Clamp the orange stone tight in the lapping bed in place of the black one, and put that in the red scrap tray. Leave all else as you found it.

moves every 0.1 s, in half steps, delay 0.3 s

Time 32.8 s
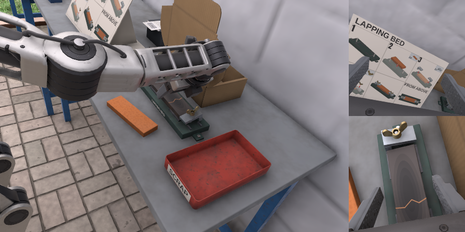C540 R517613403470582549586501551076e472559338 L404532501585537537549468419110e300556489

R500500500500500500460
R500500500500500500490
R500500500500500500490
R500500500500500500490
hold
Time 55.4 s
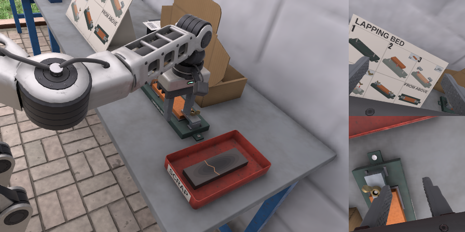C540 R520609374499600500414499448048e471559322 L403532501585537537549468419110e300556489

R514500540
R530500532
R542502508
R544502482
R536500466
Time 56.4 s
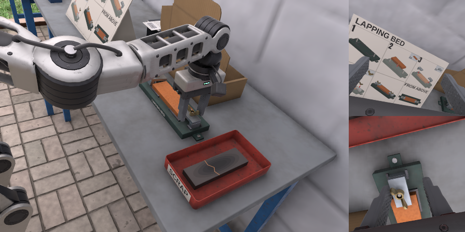C540 R529609374499600500414499448048e473557331 L404532501585537537549468419110e300556489

R464500536
R484500546
R510500552
R532500534
R544500508
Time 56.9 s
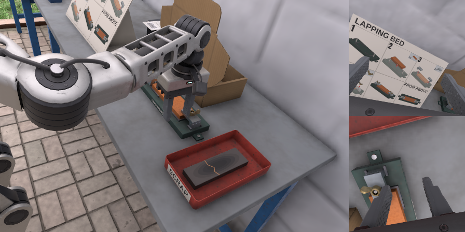C540 R519610376500600500414500449048e471559322 L404532501585537537549468419110e300556489

R544500482
R534500464
R516500452
R492500448
R468500466
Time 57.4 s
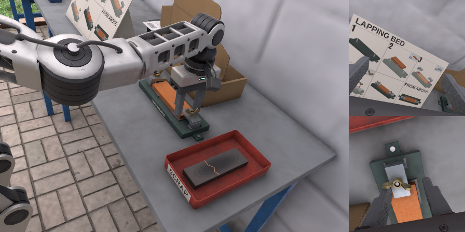C540 R528610380499600500415499448048e473558333 L403532501585537537549468419110e300556489

R454502492
R454502518
R466500538
R486500548
R512500550
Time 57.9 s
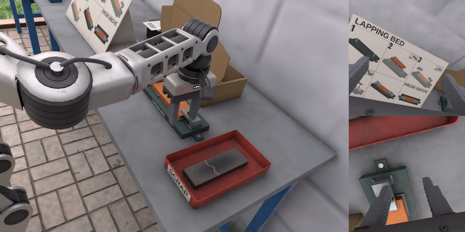C540 R522610372500600500414500449048e471559322 L404532501585537537549469419110e300556489

R534500532
R544500506
R542500480
R534500462
R514502450
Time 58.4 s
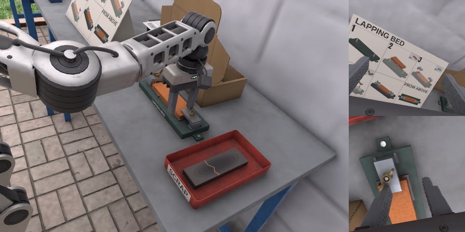C540 R524610382499600500414499448047e472559331 L404532501585537537549468419110e300556489

R488502448
R466500470
R454500496
R456500522
R466502540
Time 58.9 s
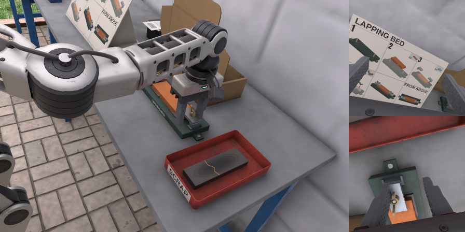C540 R527610372500600500414500448049e472558327 L404532501585537537549469419110e300556489

R486502548
R514500550
R536498530
R544500504
R542500478
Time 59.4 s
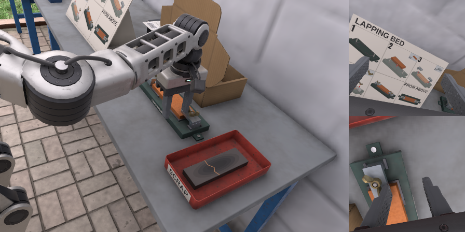C540 R520611379500600499414499449048e471560324 L404532501585537537549468419110e300556489

R532500460
R512500450
R486502450
R464502470
R454502496
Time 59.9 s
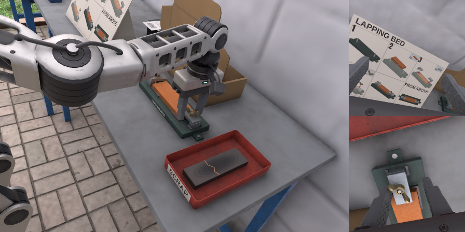C540 R529610376499600500414499448048e473557332 L404532501585537537549468419110e300556489

R456500524
R468500542
R490500550
R516500548
R538500528
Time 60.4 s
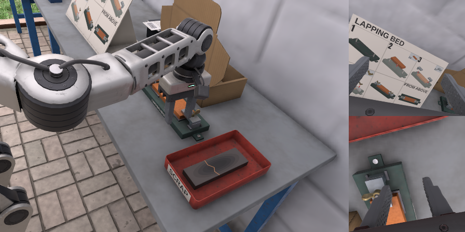C540 R520611374500600500414500449048e471559321 L404532501585537537549469419110e300556489

R544502500
R542502482
R540502472
R534502468
R534502470
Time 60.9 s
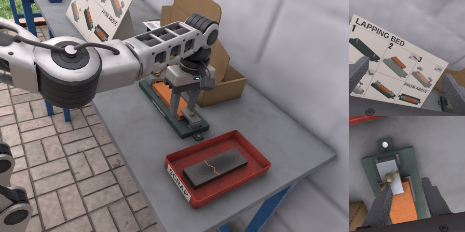C540 R524611381497600500415498447045e472559333 L403532501585537537549468419110e300556489

R534502468 L508500496
hold
hold
hold
R508502492 L504498498
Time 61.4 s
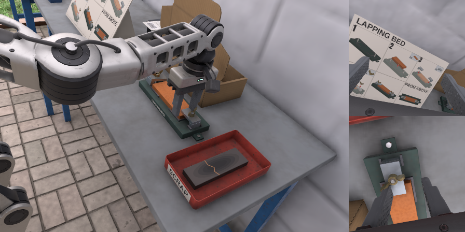C540 R525611381495600502417497444045e473558333 L403532501585537537549468419110e300556489

R488502510494506488500
R488502508490468486500
R494500498484430482500
R506496490484414478500
R512498486486410478500 L498500500
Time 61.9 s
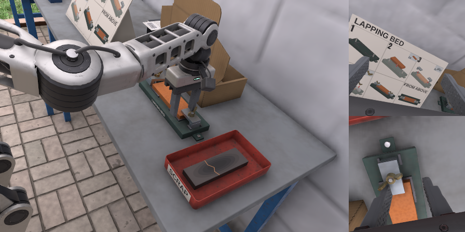C540 R523611382500600499418500443048e473559331 L404532500585537537549469419110e301556489

R516500488490410476500 L500500500
R518500490496410476500 L502500500
R518498494500410480500
R518500500502410486500 L500500498
R518500508502408494500
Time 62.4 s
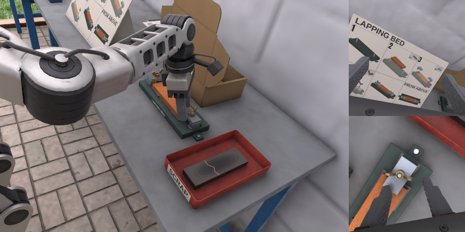C540 R526610380525597497488500401048e472558323 L404532501585537537549468419110e301556489

R516500508502414498496
R508500504502448498500
R502502502500482500460
R500502502500498500460
R500502500500500500485
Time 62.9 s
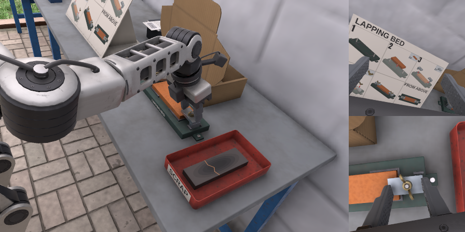C540 R530610380526594522564500423044e470556313 L404532501585537537549469419110e300556489

hold
R500510502498508500500
R500510502498542500500
R500510502498578502500
R498510502498592502500
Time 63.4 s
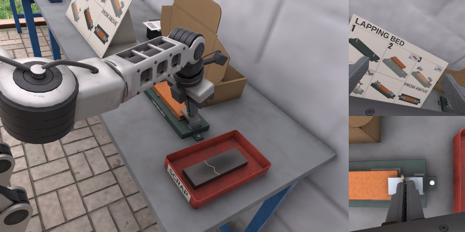C540 R531610380525594524567501425003e469556313 L403532501585537537549468419110e300556489

R498510506498590500500
R496510508498558500500
R496510510500522500500
hold
hold
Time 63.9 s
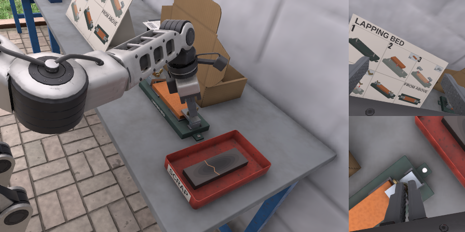C540 R531610379534594502506500400006e471557318 L403532501585537537549469419110e300556489

R496504510500502500540
R496496510500502504540
R498492512500502514540
R504494508498502524509
R500492500498502530500
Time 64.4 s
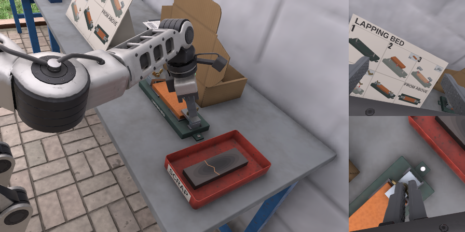C540 R530609378533594500501499400022e471557319 L403532500585537537549469419110e300556489

R500488498500502530500
R500488500500500530500
R498490502500500528500
R498494502500500516500
hold
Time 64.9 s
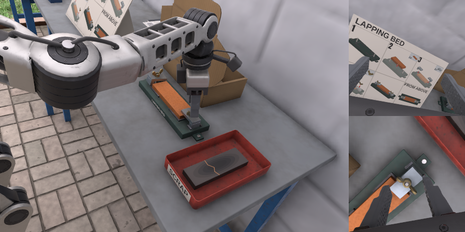C540 R531607380510600500501500400048e473555329 L403532501585537537549469419110e300556489

R500500498
hold
hold
hold
R500502500502478488500
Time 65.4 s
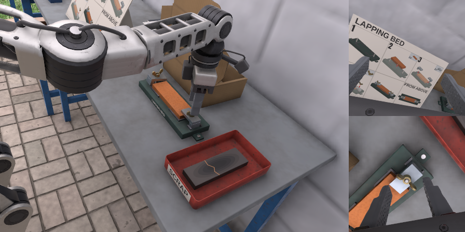C540 R530605380500600500501500400048e474553335 L404532501585537537549469419110e300556489

R502502500504456478500
R502502498506450474500
R500506502506452476500
R498522502504470486500
R500534500502490496496
R500526500
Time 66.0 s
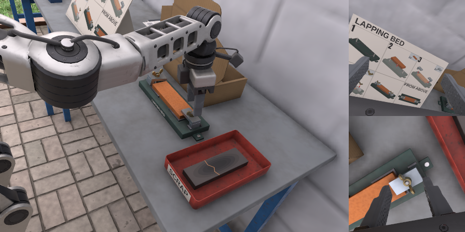C540 R531606380513599504527501404048e473555326 L404532501585537537549468419110e300556489

hold
R500500500
R500500500500500500460
R500500500500500500460
R500500500500500500485
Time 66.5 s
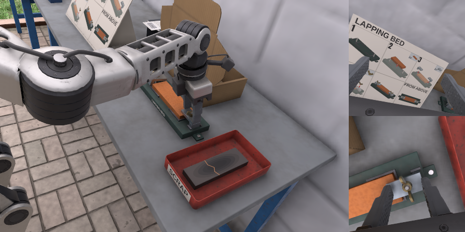C540 R530611380519598508540500408044e472557322 L404532501585537537549468419110e300556489

hold
R500500500500508500500
R500500500500544500500
R500500500500576500500
R500500500500558500500
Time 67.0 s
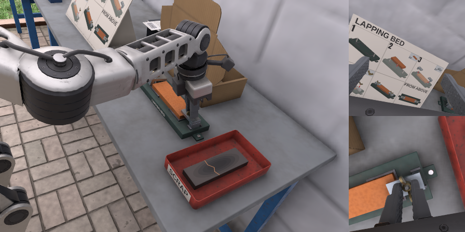C540 R530611380519598508539500408014e472557322 L404532501585537537549468419110e300556489

hold
hold
R500500500498506498500
hold
hold
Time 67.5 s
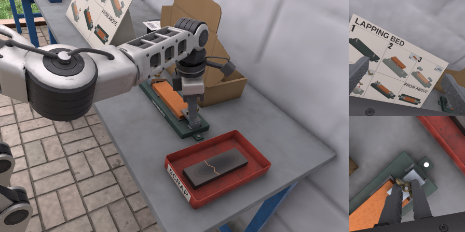C540 R531611380520598502503501400016e472558325 L404532501585537537549469419110e300556489

R500500500498534500500
R500500500498564500500
R500500500496574500500
R500500500496570500500
R500500500498548498500
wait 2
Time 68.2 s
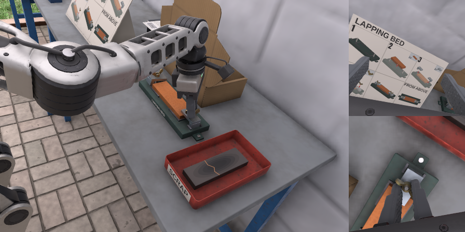C540 R531611380519598495469501405016e472558329 L404532501585537537549469419110e300556489

hold
R500500500496508500532
hold
hold
R500500500
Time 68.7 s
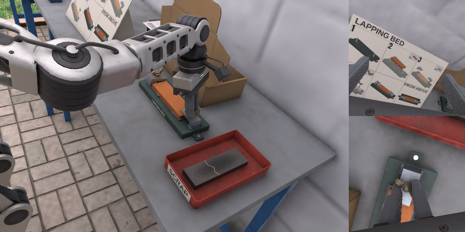C540 R531611380518598492453501412016e473558331 L404532501585537537549469419110e300556489

R498482500500500498500
R496452500500496498500
R484442502496474498500
R464454506492442498500
R450474508492422498500
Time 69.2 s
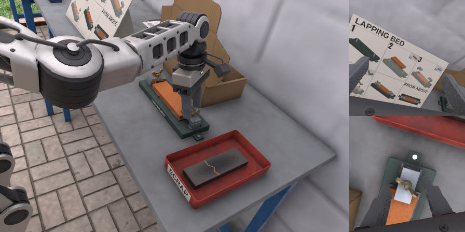C540 R530608380518598490451500413048e473557332 L404532501585537537549468419110e300556489

R446486510492416496500
R448494514490414496500
R452496518488416496500
R462494528488416496500
R474494542488414494500
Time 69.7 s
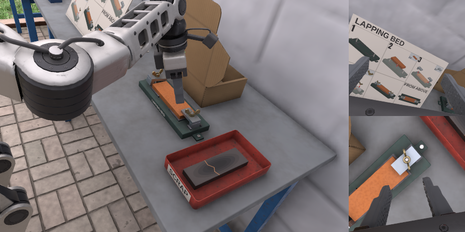C540 R519599382526596497512494401048e472554321 L404532501585537537549468419110e300556489

R482494552488414494500
R486494554486416494500
R488492556486416492500e508488528
R486492554486416492500
R484492554486416492500
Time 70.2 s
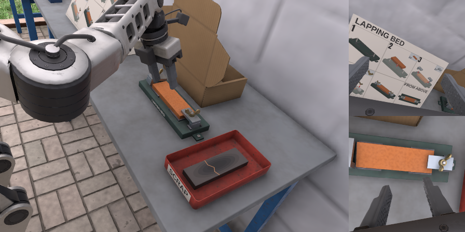C540 R510597393529595509579481442048e472553319 L404532501585537537549468419110e300556489

R484494554486414492500
R486494554486414492500
R486494554486416492500
R484494552486416494500
R486498546484414494500
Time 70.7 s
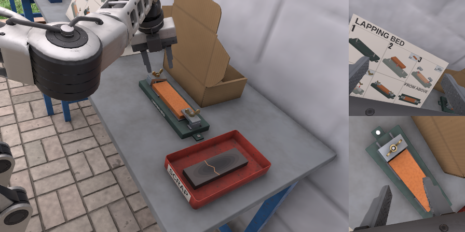C540 R506595408525595518593471521048e474550328 L404532501585537537549469419110e300556489

R492502536484414496500
R498510520484414498500
R502514510484416500500
R504516506482416502500
R506516504482416502500
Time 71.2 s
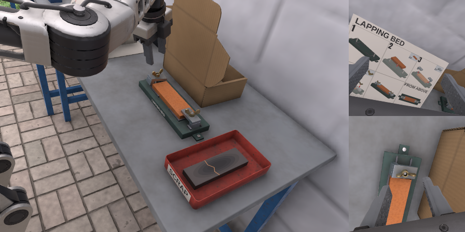C540 R503595420513597520546476585048e475548339 L404532501585537537549468419110e300556489

R506516502482418502500
R506514502484426500500
R506510502488440500500
R504506502492460500500
R502502500496482500500
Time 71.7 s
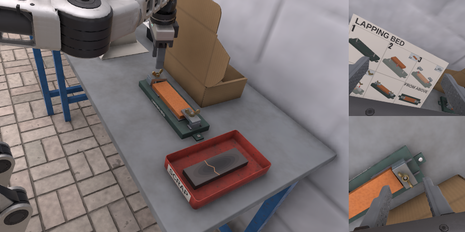C540 R505600422499600509471492595048e473547351 L404532501585537537549469419110e300556489

hold
hold
hold
R500528500
R498554500
R498556500
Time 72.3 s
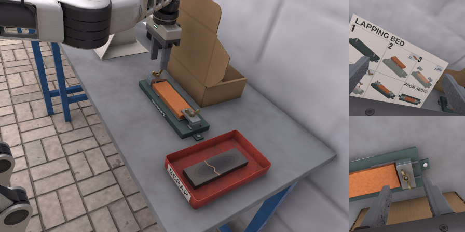C540 R505601422498600503448496585048e472546357 L404532501585537537549469419110e300556489

R500542500
R500526500
R500514500
hold
hold
